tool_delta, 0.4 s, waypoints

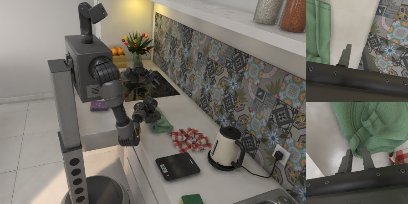R 58 935 1269, 16 99 6, 93 -17 34, 24. L 68 740 1552, 66 72 23, 67 -70 25, 28. Base. Camera 1323, 3 50 87, 100 -6 0

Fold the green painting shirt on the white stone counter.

R502527445465499500500 L500500499 B500500500
